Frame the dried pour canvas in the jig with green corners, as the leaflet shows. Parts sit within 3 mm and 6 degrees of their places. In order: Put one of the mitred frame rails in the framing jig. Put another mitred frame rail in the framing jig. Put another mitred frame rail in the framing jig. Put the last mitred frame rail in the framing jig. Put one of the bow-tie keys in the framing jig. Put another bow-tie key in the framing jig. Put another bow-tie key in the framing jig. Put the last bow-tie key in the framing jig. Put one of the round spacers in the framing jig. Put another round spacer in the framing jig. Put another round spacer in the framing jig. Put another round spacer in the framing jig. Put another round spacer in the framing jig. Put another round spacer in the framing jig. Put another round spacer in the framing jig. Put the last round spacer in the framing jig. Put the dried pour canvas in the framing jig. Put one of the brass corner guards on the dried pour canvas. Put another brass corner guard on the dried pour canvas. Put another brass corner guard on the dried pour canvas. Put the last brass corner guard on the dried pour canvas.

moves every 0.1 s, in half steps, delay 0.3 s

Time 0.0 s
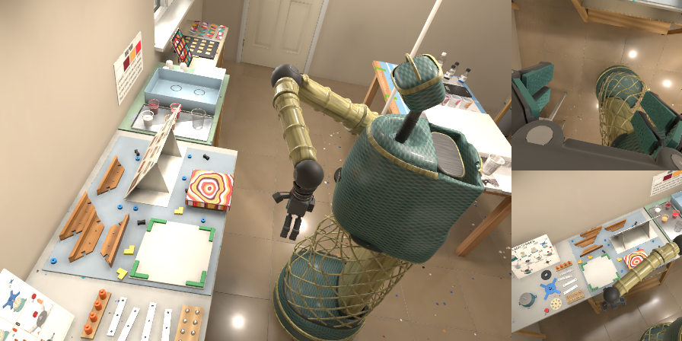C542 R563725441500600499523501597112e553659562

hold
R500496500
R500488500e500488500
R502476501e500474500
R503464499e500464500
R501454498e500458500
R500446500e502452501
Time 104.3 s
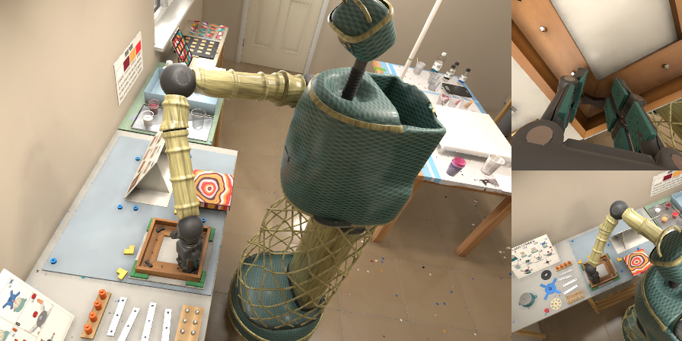C542 R481798439500600501577499563037e458651516

R485486576500482500503e489470559
R478494602501476498500e487468577
R476494617500474500504
R477494623500474500500
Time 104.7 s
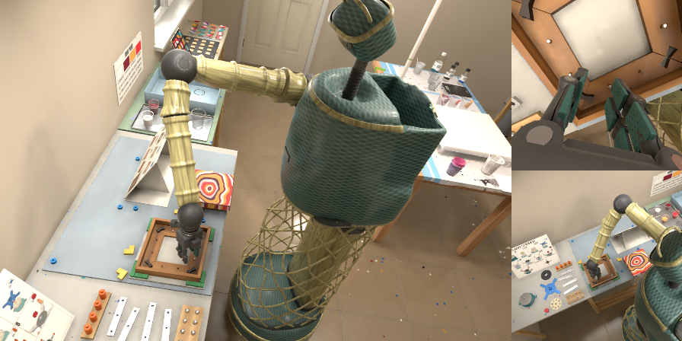C542 R480788445500600501575500566037e457642523

R475492622500472500500
R475494622501472498500
R475494622501472498504
R475496622500474500500
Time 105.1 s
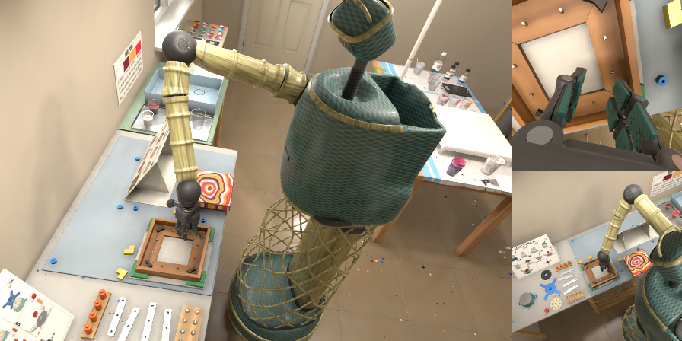C542 R475787469500600500561500579041e455635542

R475494622500474500500
R475494622500472500500
R473494620502472501503
R476494620503472499500
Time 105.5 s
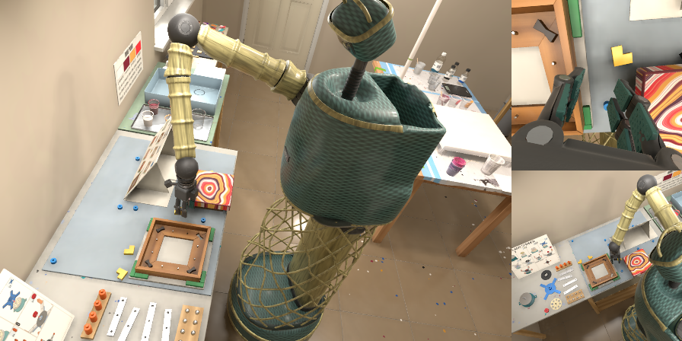C542 R468786500500600499540501592045e456629565

R476494617501474498500
R478494606500476500500
R481498590502480501500
R487506558502488501500
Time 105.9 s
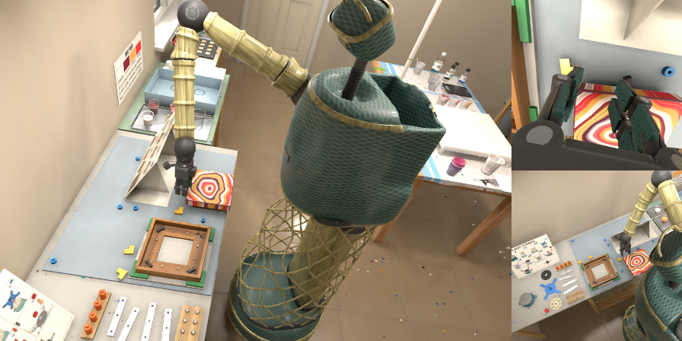C542 R463784527500600500519500598048e461623586

R493514529503494499500
R498512511503496499500
R499504502
hold
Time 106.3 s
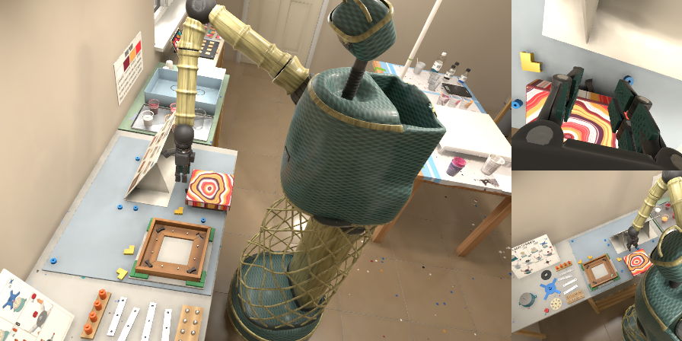C542 R460785544500600499507501600048e466620600

hold
hold
hold
R499498497
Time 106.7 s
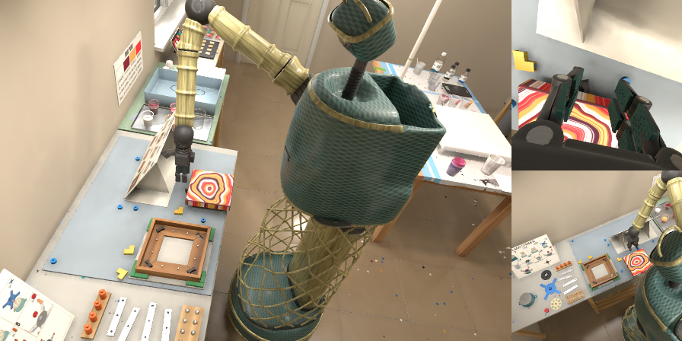C542 R459786545500600500505500600048e466621600

hold
hold
hold
R501518498
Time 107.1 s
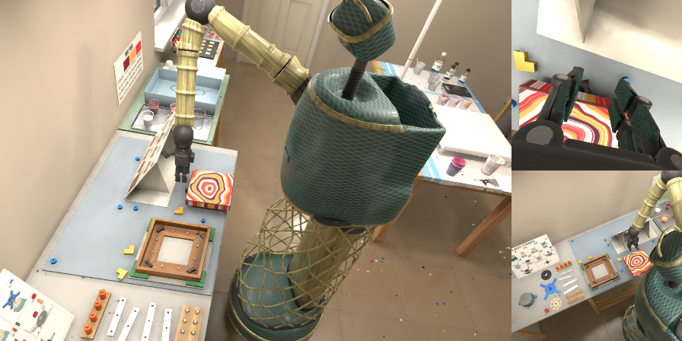C542 R459786545500600500505500600048e466621599

R504536498
R506542499
R506536499e487538506
R512522496e492528509
R518508495e497514505
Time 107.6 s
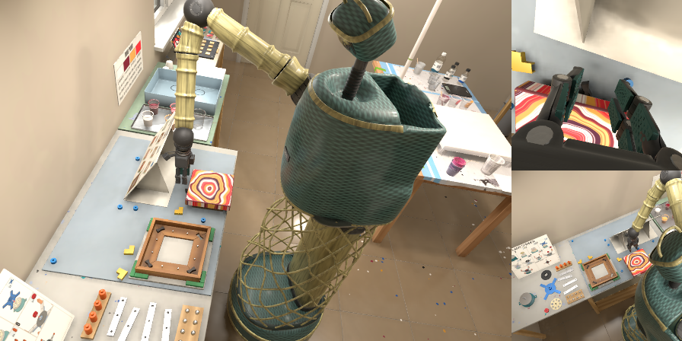C542 R460790545500600500505500600048e464624598

R521500492
R523498491
R523500491
R523500493
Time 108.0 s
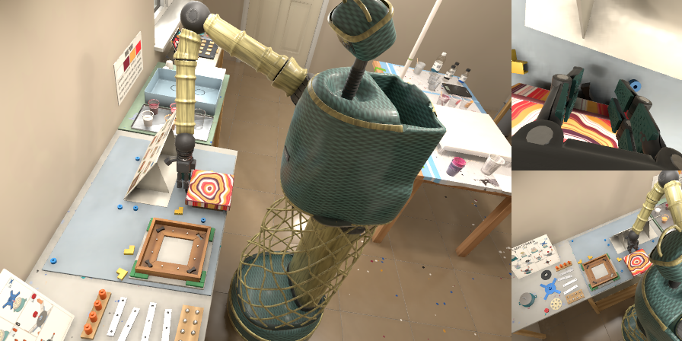C542 R462795544500600500505500600048e462630599

R523500493
R523500493
hold
R506500499
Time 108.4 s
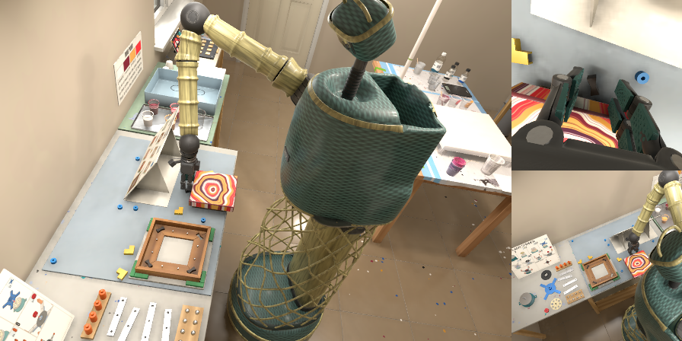C542 R466795542500600500505500600048e462631600

hold
hold
hold
hold
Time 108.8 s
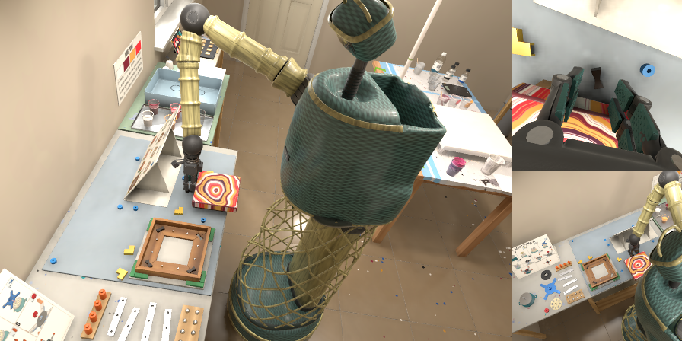C542 R469795542500600500505500600048e461632600

hold
R502500501
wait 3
R488500500500498500500
R475502498500492500493
R476504497500476500500
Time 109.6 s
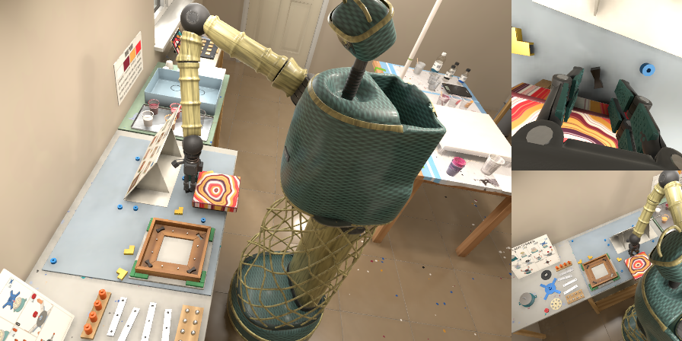C542 R469795542500600500506500600048e461632600

R484506492500460500484e491486454
R486508489500452500500
R488510490500448500500
R491518492500462500500
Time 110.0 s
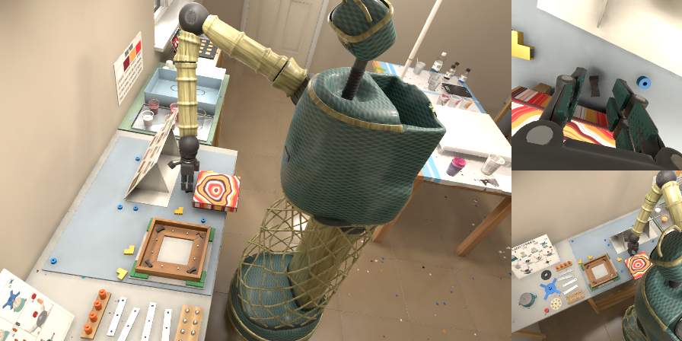C542 R466796542500600500497500600041e461630596

R496526495500480500500
R498530499500492500500
R500528500500498500470
R500516500
